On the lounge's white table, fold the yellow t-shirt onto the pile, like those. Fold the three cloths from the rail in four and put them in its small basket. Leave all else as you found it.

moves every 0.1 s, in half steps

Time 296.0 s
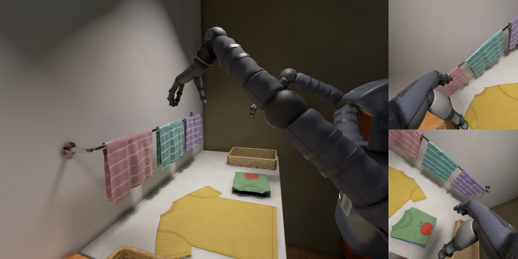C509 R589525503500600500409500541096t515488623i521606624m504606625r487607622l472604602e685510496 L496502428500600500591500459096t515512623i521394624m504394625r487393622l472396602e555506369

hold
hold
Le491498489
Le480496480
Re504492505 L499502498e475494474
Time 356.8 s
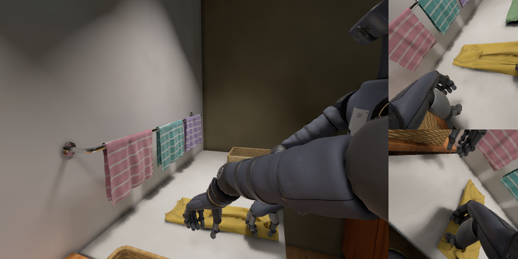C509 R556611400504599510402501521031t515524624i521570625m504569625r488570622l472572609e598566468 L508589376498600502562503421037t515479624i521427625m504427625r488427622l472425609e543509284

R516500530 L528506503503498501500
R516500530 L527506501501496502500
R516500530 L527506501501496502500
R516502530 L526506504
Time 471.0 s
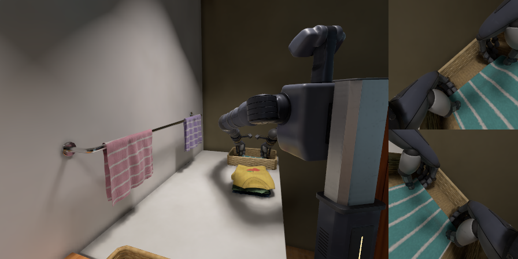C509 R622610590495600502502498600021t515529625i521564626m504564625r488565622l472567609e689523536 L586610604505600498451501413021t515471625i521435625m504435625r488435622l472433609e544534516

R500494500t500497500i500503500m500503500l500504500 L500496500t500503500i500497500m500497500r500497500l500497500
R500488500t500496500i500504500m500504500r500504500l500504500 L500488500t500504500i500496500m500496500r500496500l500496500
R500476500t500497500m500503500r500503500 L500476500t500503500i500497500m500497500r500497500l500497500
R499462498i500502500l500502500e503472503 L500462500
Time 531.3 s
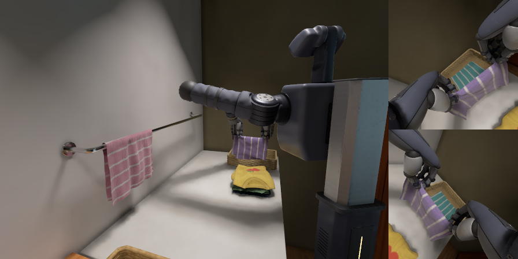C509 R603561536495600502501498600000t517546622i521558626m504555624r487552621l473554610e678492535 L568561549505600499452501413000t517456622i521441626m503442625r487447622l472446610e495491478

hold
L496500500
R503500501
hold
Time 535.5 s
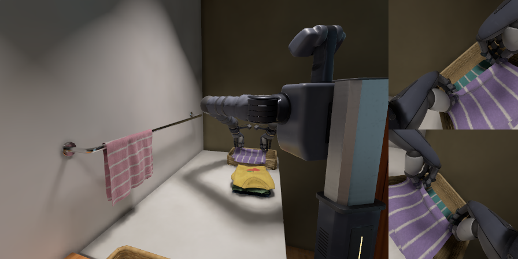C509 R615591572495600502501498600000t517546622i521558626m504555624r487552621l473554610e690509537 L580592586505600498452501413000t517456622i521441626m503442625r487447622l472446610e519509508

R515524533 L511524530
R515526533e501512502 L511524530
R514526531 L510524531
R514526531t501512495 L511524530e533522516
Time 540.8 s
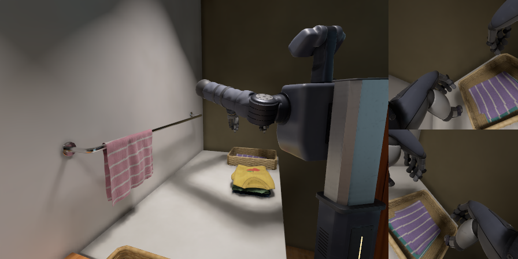C509 R614556576500600507503493600043t514518624i521576626m504576626r487577621l473578610e690488533 L570556587504600507468507405044t515482624i521424625m504424625r487424622l472422609e513488499

R477436473500496500500e491466491 L467436460501492502500
R478434475500494500500e491464489 L467436460500492500500
R475436474502494499500 L467436462500490500500
R475436474502494499500 L467434462501490502500
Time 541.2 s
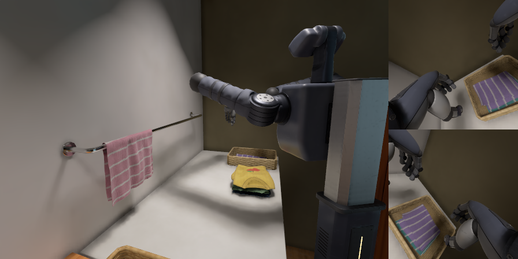C509 R609542571500600508500492600043t514518624i521576626m504576626r487577621l473578610e688480531 L563542578503600508475508404044t515482624i521424625m504424625r487424622l472422609e506481489

R475436474502494499500 L467434462501492502500e476474452
R476434476502496499500 L469436461500492500500e476476452
R475436474500496500500 L469436461500492500500e476482452
R473436475500494500500 L469436461501492502500e479484453
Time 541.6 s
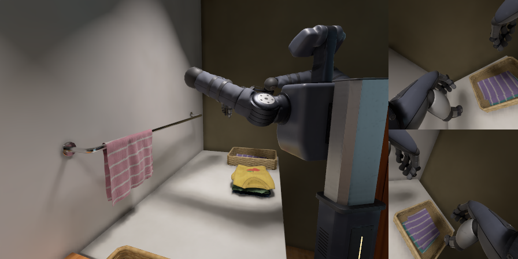C509 R604528565500600509496491600043t514518624i521576626m504576626r487577621l473578610e685473528 L556528570502600509481509402044t515482624i521424625m504424625r487424622l472422609e501476478

R474436477502494499500 L468434459501494502500e480486452
R476434476502496499500 L469434461502494499500e481488454
R476440476500496500500 L473440464502494499500
R480446480500496500500 L476448467500494500500
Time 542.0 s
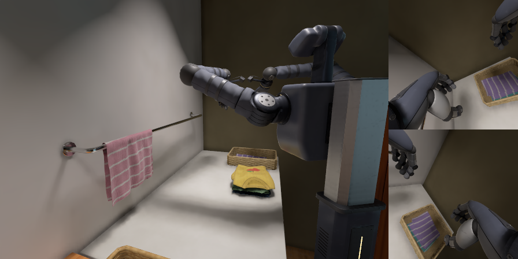C509 R598515560500600510492490599043t514518624i521576626m504576626r487577621l473578610e682467525 L550515562501599511486511402044t515482624i521424625m504424625r487424622l472422609e497474468

R484462485 L482462475498496501500
R490472492502498499500 L489474485500496500500
R496488495 L495486494501498502500
hold
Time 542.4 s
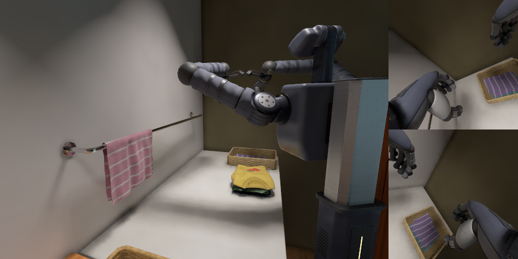C509 R596508557500599511491489599043t514518624i521576626m504576626r487577621l473578610e679465523 L547508558500599511489511401044t515482624i521424625m504424625r487424622l472422609e495474465

hold
hold
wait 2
B500500504
B500500512
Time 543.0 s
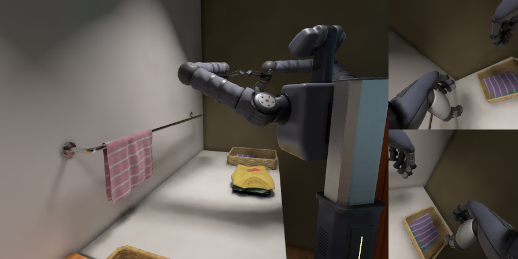C509 R596508557500599511490489599043t514518624i521576626m504576626r487577621l473578610e679465523 L546509558500599511489511401044t515482624i521424625m504424625r487424622l472422609e495474464

B500500521
R497500499 L497500499 B500500530
B500500538
L497500497 B500500546
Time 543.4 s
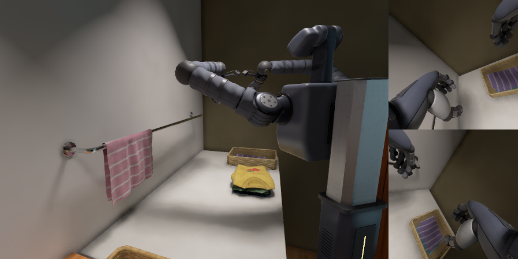C509 R585509555499599511482489598043t514518624i521576626m504576626r487577621l473578610e671465528 L536509551499599510497510401044t515482624i521424625m504424625r487424622l472422609e493474454

R497498499 B500500552
L499498498 B500500559
B500500565
R499500498 B500500570
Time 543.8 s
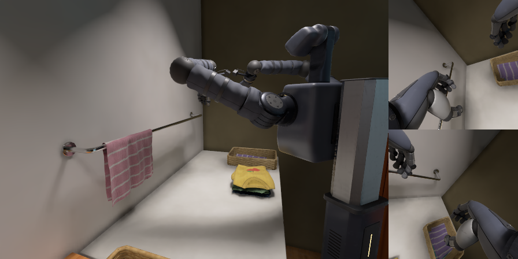C509 R564508546497599510466490593043t514518624i521576626m504576626r487577621l473578610e654465535 L517508534497599510514510402044t515482624i521424625m504424625r487424622l472422609e491474431

L499500498 B500500574
R499500498 L499500498 B500500578
B500500581
B500500583
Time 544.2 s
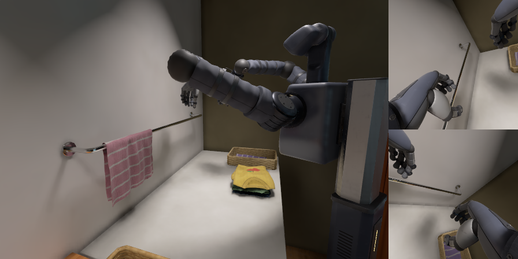C509 R539508530495599509445490583043t514518624i521576626m504576626r487577621l473578610e629465539 L495509507495599509536510407044t515482624i521424625m504424625r487424622l472422609e494474401

B500500584
B500500584
B500500584
B500500582
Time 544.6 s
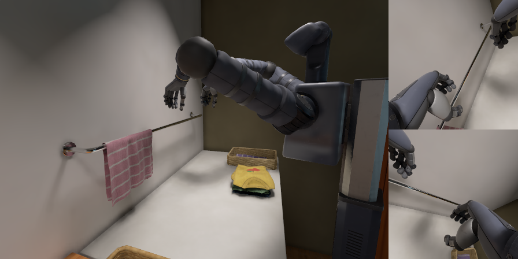C509 R517508506493599508427490567043t514518624i521576626m504576626r487577621l473578610e602465537 L480509473493599508558511419044t515482624i521424625m504424625r487424622l472422609e505474370

B500500580
B500500576
B500500572
B500500566
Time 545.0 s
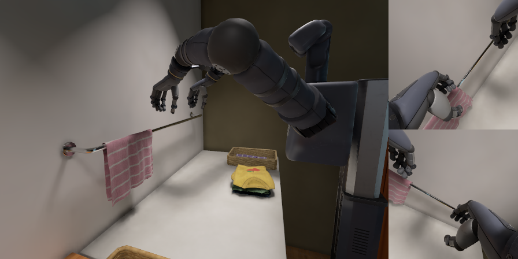C509 R502508480492599506413490549043t514518624i521576626m504576626r487577621l473578610e578465529 L474509439491599506575511434044t515482624i521424625m504424625r487424622l472422609e522474344

B500500561
B500500554
B500500547
B500500540
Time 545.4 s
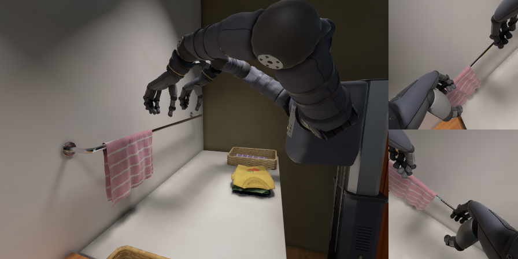C509 R496508459491599505406489534043t514518624i521576626m504576626r487577621l473578610e562465520 L475509415490599505584511447044t515482624i521424625m504424625r487424622l472422609e537474329

R502500504 B500500532
L502500504 B500500524
L500500504 B500500515
R502500504
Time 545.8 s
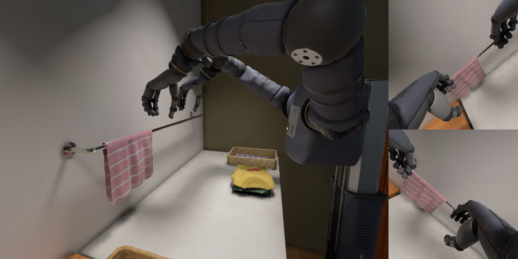C509 R494508449490599504404489526043t514518624i521576626m504576626r487577621l473578610e555465516 L476509404490599504588511454044t515482624i521424625m504424625r487424622l472422609e545474323

L500498504
hold
L501500502
hold
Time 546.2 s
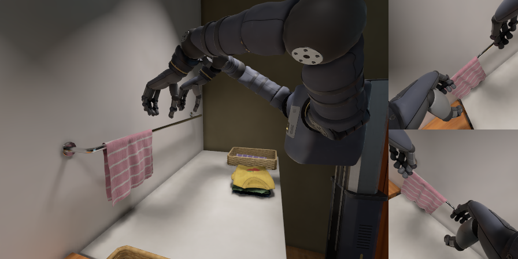C509 R494508450490599504404489526043t514518624i521576626m504576626r487577621l473578610e555465516 L476508404490599504588511454044t515482624i521424625m504424625r487424622l472422609e545474323

hold
R489500496 L489500496
R476500491 L478500490
R460502485 L462502484
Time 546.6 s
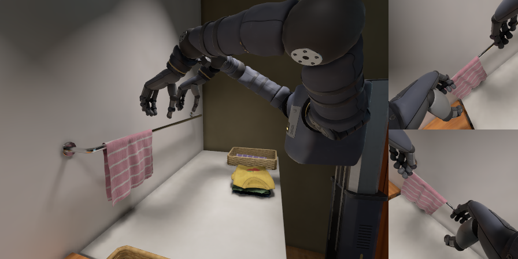C509 R492508449490599504404489526043t514518624i521576626m504576626r487577621l473578610e554465514 L474508403490599504588510454044t515482624i521424625m504424625r487424622l472422609e544474323

R450504481501500502500 L452502480501498502500
R445506481 L445504481
R444506484501498502500 L447506485
R445506490 L448506491501500502500
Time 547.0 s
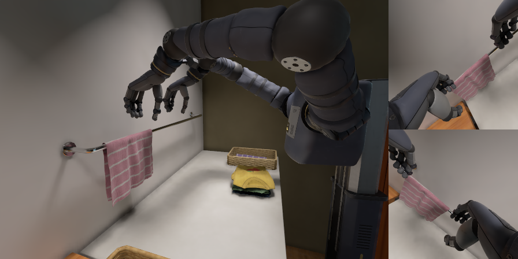C509 R481509444490599504404489525043t514518624i521576626m504576626r487577621l473578610e550468507 L463509399490599504589511455044t515482624i521424625m504424625r487424622l472422609e541476325

R445506494 L447506495e480500520
R445510499499500503500 L445510499e478498525
R445510501 L444512503
R446512507501498502500 L444514508501500502500
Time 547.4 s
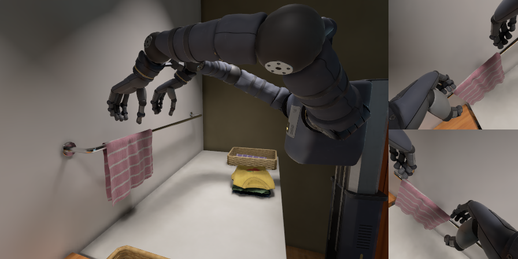C509 R469511444489599504404488525043t514518624i521576626m504576626r487577621l473578610e546473501 L451511398489599504588512455044t515482624i521424625m504424625r487424622l472422609e536476330

R445514510 L446514511
R446518511502498504500 L449516512
R448522511e483536481 L451520513499502503500
R455528512e478548486 L455528512500502504500
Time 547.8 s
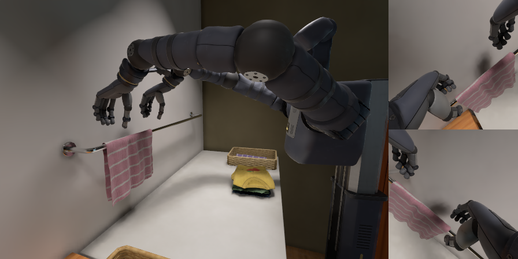C509 R457515446488599505404487524043t514518624i521576626m504576626r487577621l473578610e542479496 L440515400488599504588512454044t515482624i521424625m504424625r487424622l472422609e529479338

R463536510t501502500i500498500m500499500r500498500l499499500e481550493 L461536511t500499500r500501500l500501500
R475546507t501501500m500498500e489538500 L474546510t500495500i500502500m500501500
R485552505m500499500r500497500l500498500 L485552507t500497500i500503500m500503500r500502500l500502500
R493552503t500505499i500497499m500498499 L495550502t500494499m500502500e494514501
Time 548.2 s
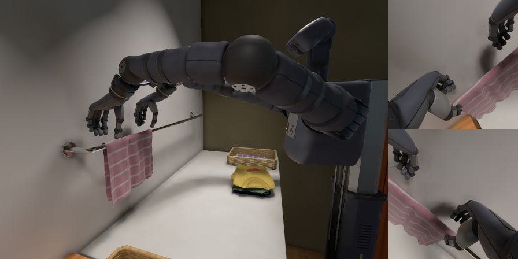C509 R450526447488599505404487524041t515519624i521574626m504575626r487574621l473577610e539489496 L433526403487599505588514454038t515479624i521426625m504426625r487425622l472423609e525484341

R497546503t499500500i500499500m500499500 L498544501t500500499m500502500r500502500l500502500e496510500
R501534502t500504500i500497500m500498500e497526512 L498534501t500501500l500501500
R501522502t501507499i500495499m500498499 L500524500
R500512500t500499500i500500499m500499500 L501512502
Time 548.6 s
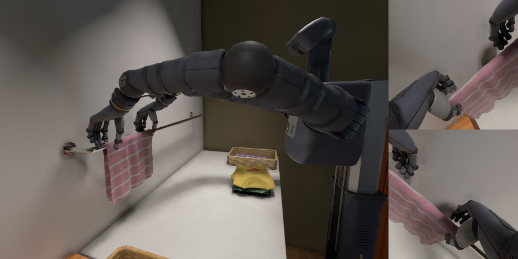C509 R450532448487599505404487524034t515523624i521571625m504573625r487574621l473576610e538493497 L433532403487599505588514454038t515479624i521427625m504427625r487426622l472424609e525485341

Rt500497500i500502500
R502500499 L502500499
hold
R501500502500498500500
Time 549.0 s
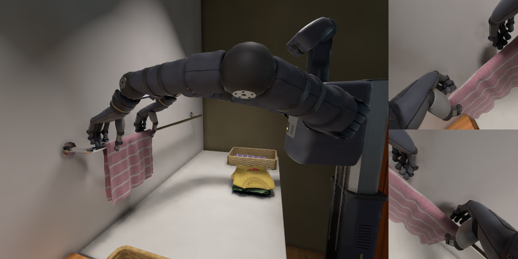C509 R450533447487599505404486524037t515521624i521573625m504573625r487574621l473576610e538493497 L433533403487599505588514454038t515480624i521427625m504427625r487427622l472424609e525485341

hold
R500500500t500504500i500495500m500495500r500495500l500497500 Lt500495500i500505500m500505500r500505500l500505500
hold
Ri500495500m500495500r500495500l500497500 Li500505500m500505500r500505500l500505500
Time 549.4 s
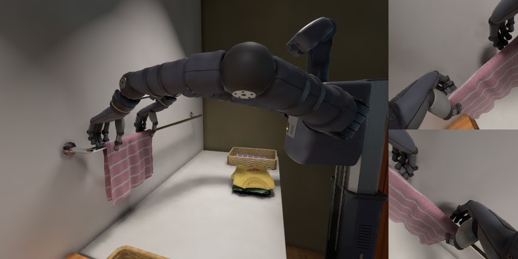C509 R450533448487599505404486523031t515523624i521570625m504569625r487570621l473574610e538493497 L433533403487599505588514454031t515476624i521430625m504430625r487430622l472428609e525485341

Rt500503500i500495500m500495500r500495500l500497500 Lt500496500i500505500m500505500r500505500l500505500
Rt500503500i500495500m500495500r500495500l500496500 Lt500496500i500505500m500505500r500505500l500505500
Rt500503500i500495500m500495500r500495500l500496500 Lt500496500i500505500m500505500r500505500l500505500
Rt500503500i500495500m500495500r500495500l500496500 Lt500496500i500505500m500505500r500505500l500505500
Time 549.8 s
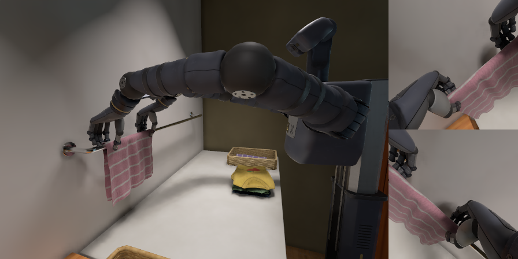C509 R450533448487599505404486523022t515526624i521564625m504564625r487564621l473570610e538493497 L433533403487599505588514454021t515472624i521436625m504436625r487436622l472434609e525485341

Rt500503500i500495500m500495500r500495500l500495500 Lt500496500i500505500m500505500r500505500l500506500
Rt500503500i500495500m500495500r500495500l500495500 Lt500496500i500505500m500505500r500505500l500506500
Rt500504500i500494500m500495500r500495500l500494500 Lt500496500i500506500m500505500r500505500l500506500
Ri500494500m500494500r500495500l500494500 Lt500496500i500507499m500506499r500505500l500506500
